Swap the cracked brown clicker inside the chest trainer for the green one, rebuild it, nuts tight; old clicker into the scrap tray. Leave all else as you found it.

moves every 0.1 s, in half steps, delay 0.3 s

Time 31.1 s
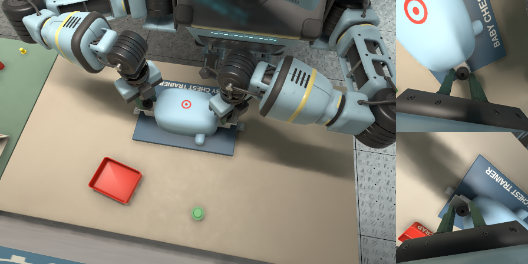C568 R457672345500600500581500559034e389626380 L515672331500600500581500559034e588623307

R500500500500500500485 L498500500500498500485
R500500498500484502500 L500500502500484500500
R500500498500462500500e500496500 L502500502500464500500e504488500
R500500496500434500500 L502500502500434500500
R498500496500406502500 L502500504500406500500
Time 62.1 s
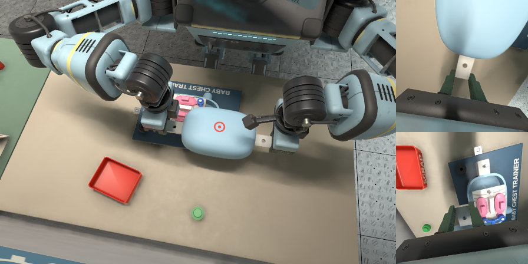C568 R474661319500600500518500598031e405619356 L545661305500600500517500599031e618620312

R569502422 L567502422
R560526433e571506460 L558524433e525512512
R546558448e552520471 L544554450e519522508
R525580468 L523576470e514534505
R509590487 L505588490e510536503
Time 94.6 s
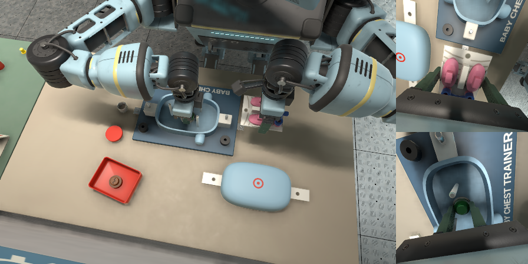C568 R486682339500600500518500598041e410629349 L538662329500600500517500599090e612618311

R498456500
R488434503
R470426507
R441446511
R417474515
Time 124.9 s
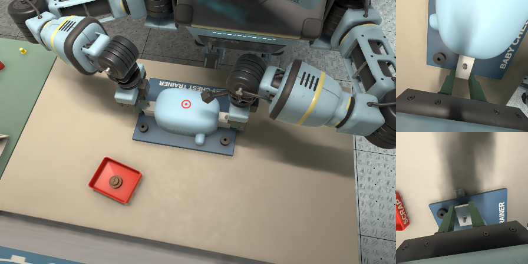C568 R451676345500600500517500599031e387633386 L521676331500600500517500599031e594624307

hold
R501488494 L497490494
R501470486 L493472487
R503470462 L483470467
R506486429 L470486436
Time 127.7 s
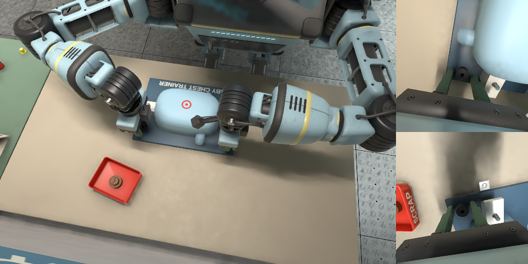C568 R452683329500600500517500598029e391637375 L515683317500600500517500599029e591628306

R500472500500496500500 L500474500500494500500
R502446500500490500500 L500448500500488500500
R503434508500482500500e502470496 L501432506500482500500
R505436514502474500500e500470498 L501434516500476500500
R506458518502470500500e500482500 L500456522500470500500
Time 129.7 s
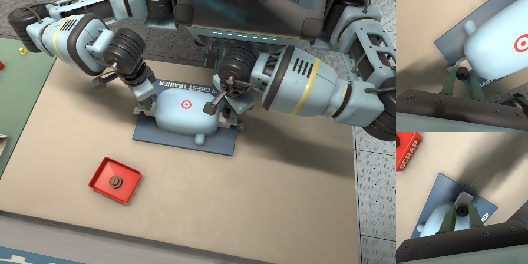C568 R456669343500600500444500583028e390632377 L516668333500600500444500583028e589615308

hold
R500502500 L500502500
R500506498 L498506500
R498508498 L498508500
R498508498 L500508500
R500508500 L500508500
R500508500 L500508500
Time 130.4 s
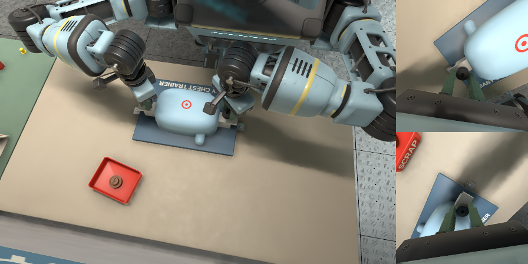C568 R456670343500600500445500583028e390632377 L516670333500600500444500583028e588616308

R500510500 L500510500
R500508500 L500510500
R500500500 L500500500
hold
hold
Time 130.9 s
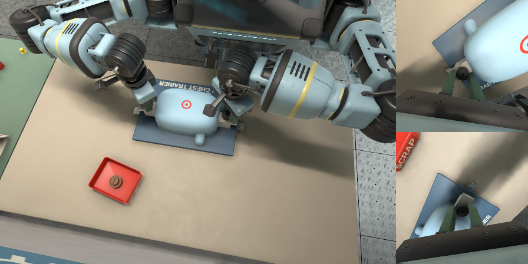C568 R456672343500600500445500583028e390633378 L516671333500600500444500583028e588617308

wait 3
R498500502500522500500 L500500498500522500500
R498500504500548500500 L502500498500548500500
R498500504500576500500 L502500496500574500500
R501500506500598500500 L501500494500598500500e502516496
R501500506500608500500 L499500494500608500500
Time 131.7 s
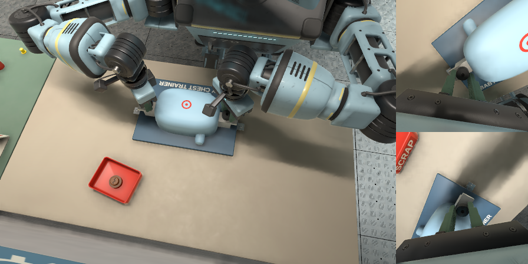C568 R456672343500600500455500589028e390633378 L516671333500600500455500589028e589618308

R503502506500610498500e499488506 L499502494500610500500
R503502506500610498500 L497502494500610500500
R505502506500610498500 L495502494500610498500e494512499
R502502504500578500500 L498502496500578498500
R502502502500534500500 L498502498500534498500
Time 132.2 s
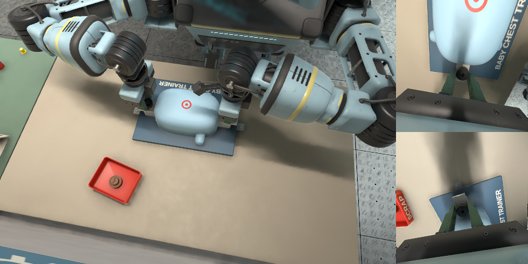C568 R456672344500600500547500588028e389631379 L516672332500600500546500589028e588624307

R500502500
L500502500
R500502500498498498510 L500502500500498498510
R500502500498484498506 L500502500500484498506
R498502498500462500500 L502502502500462500500
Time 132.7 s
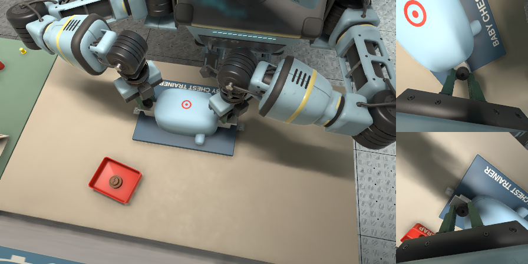C568 R457672345500600501581500558028e389631379 L515672331499600500581501559028e588625307

R498500496500432500500 L502500504500434500500
R497498494500406500500 L504500504500406500500e504484502
R497498494500394502500 L503498506500394500500
R500498496500390502500e500502496 L501498506500390500500
R499500494500388500500 L500500504500390500500e498478504
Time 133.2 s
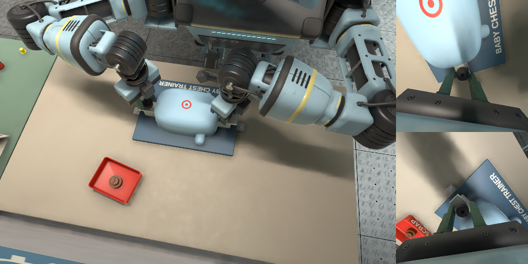C568 R456672344500600500553500585034e389632379 L516672332500600500553500585034e589623307

R501500494500388500500 L500500504500390500500
R502498496500410500500 L498498504500410500500
R502500498500456500500 L498500502500454500500
hold
hold
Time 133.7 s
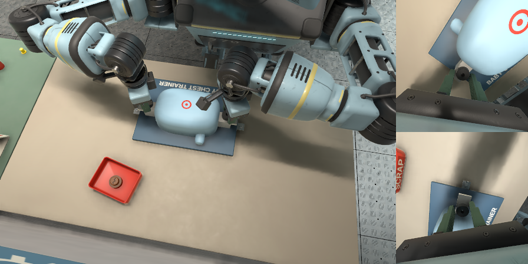C568 R456672343500600500454500589034e390633377 L516672333500600500454500589034e588618308

R498500502500522500485 L502500500500522500485
R498500502500548500500 L502500498500548500500
R498500504500576500500e498492504 L502500496500576500500e502508496
R499500506500598500500 L501500494500598500500
R499500506500608500500 L499500494500608500500
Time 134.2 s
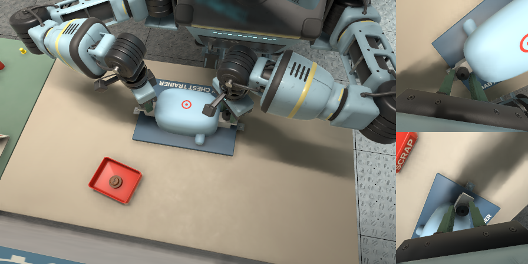C568 R456672343500600500455500589029e390634378 L516672333500600500454500589028e588619308

R501500506500612500500e499488506 L499500494500612500500e496516496
R501500506500612500500e497476508 L497500494502612498500
R503500506500610500500 L495500494502610498500
R502500504500576500500e496488504 L498500496500576498500
R500500502498532500500 L498500498500532498500
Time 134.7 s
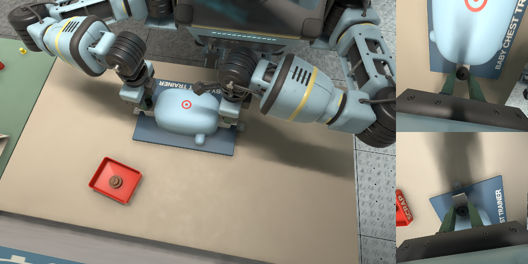C568 R456672344500600500537500593028e389632379 L516672332500600500536501593028e589622307

L500500500
hold
R498500500500498500510 L500500500502498498510
R498500500500484500506 L500500500502484498506
R498500500498462500500 L502500502500462498500
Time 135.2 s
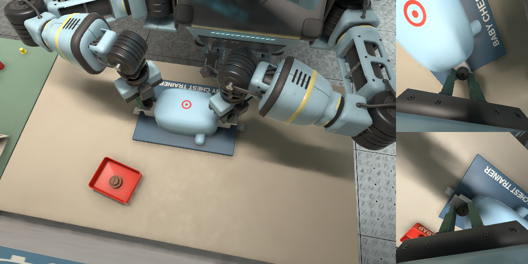C568 R457672345500600500581500559028e389628379 L515672331499600500581501559028e588625307

R498500498498434500500 L502500504498434500500e502484502
R498500496500406500500 L503500506498406500500
R497500494500392502500 L503500506500392500500
R499500494500390502500e500502496 L500500504500390502500e500480502
R501500494500390500500 L500500504500390502500
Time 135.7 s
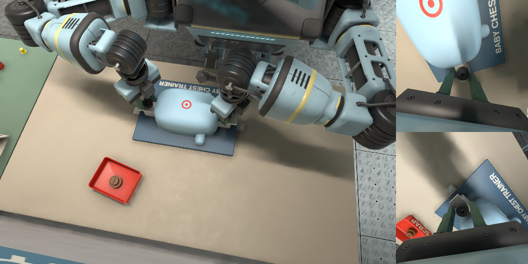C568 R456672345500600500561500579034e389629380 L516672332500600500561500580034e588624307

R501500494500388500500 L501500506500388500500
R502500496500410502500 L499500506500410500500
R500500498500454502500 L498500502500454500500
R500500500500488500500 L500500500
R500500500
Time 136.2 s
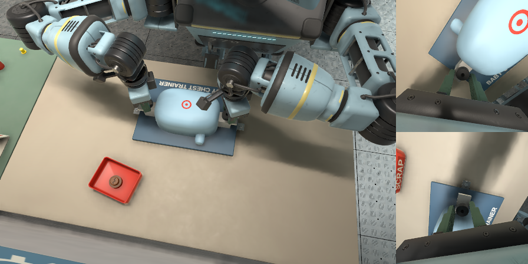C568 R456672343500600500455500589034e390632378 L516672333500600500454500589034e588618308

hold
R500500500500510500484 L500500498500510500484
R500500502500530500500e498492504 L502500498500530500500e502496502
R498500504500556500500 L502500498500558500500
R498500504500586500500 L502500496500586500500
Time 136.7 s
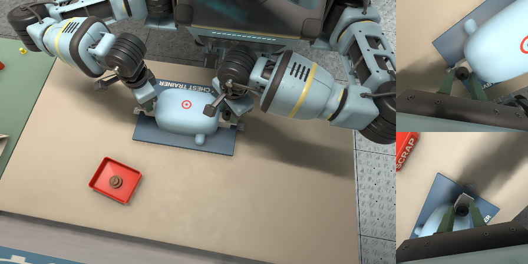C568 R456672343500600500445500584033e390632378 L516672333500600500445500583034e588618308

R499500506500606500500 L501500494500604500500
R501500506500610498500e497490508 L499500494500610498500
R501500506500612498500 L499500494500612498500e496514498
R503500506498610498500 L497500494502610498500
R502500504498600500500 L498500496500600498500
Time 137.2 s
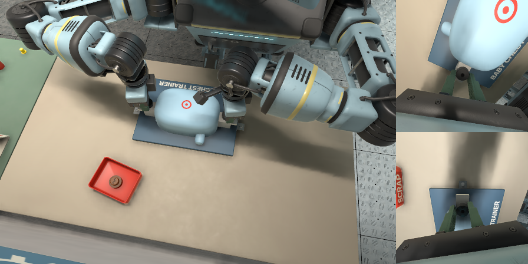C568 R456672344500600500515500599028e389630379 L516672332500600500514500599028e588622307

R502500502498560500500 L498500498500560498500
L500500498
hold
R500500500498500500500 L500500500500500498500
R500500500498496500510 L500500500500496498510
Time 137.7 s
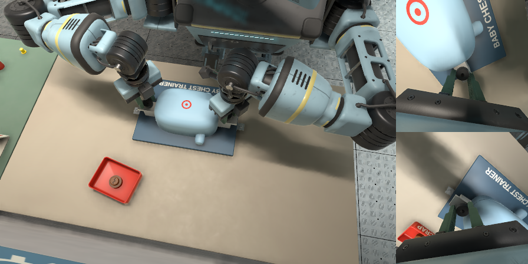C568 R457672345500600501581500559028e389629379 L515672331499600500580501559028e588626307

R498500500498476500506 L502500500500476498506e498486502
R498500498500452500500 L502500502500452498500
R498500496500422500500 L502500504500422500500
R497500494500398500500 L503500506500398500500
R497500494500390500500e500502500 L503500506500390500500e502482502
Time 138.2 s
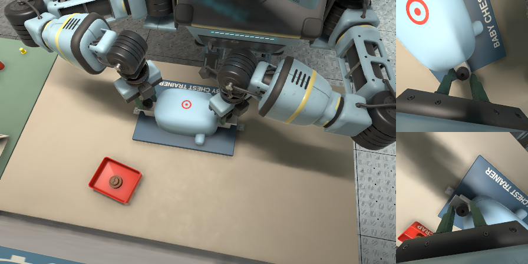C568 R457672345500600500573500569034e389629379 L516672331500600499572501569034e588624307

R499500494500388500500 L501500506500390502500
R502500496500390502500 L501500506500390502500
R502500496500392502500 L498500504500392500500e498478504
R502500496500426500500 L498500502500426500500
L500498502500470500500
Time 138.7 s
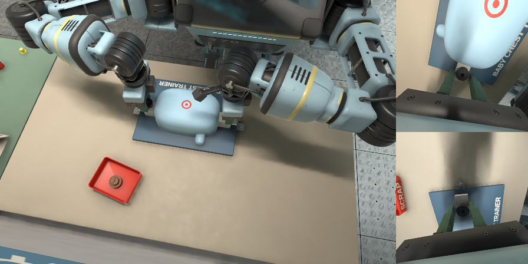C568 R456672343500600500485500599034e389631378 L516672333500600500485500599034e589620307

R500500500500496500500 L500500502
hold
R500500500500502500485 L500500500500502500485
R498500500500518500500 L500500498500518500500
R498500502500540500500 L500500498500540500500
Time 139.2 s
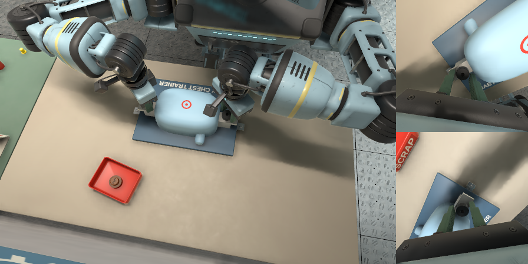C568 R457672343500600500444500583034e390631378 L516672333500600500444500583034e588617308

R498500504498570500500e499490506 L502500496500570500500
R498500504500594500500 L501500494500596500500
R499500506500608498500 L499500494500608500500
R501500506498612500500 L499500494500610498500e496512498
R501500506498610500500e497490506 L497500494500610498500
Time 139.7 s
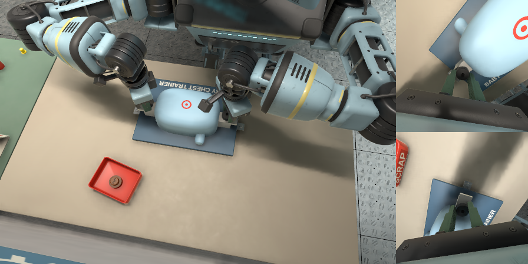C568 R456672343500600500481500598028e389630379 L516672333500600500481500598028e589621307

R503500506498612498500 L495500494500612498500
R502500504498586500500 L496500496500586498500
R500500502498540500500 L498500498500540498500
L500500500500510498500
hold
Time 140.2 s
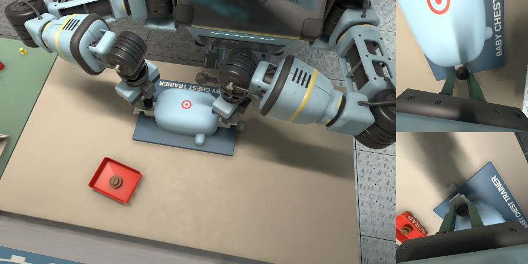C568 R457672345500600501575499566028e389629379 L516672331499600500574501567028e588625307

hold
R498500500498478500510 L500500500500478498510
R498500498498452500506 L502500502500452498506
R498500496498424500500e500500502 L502500504500424500500e502482502
R498500496500400502500 L503500506500400500500
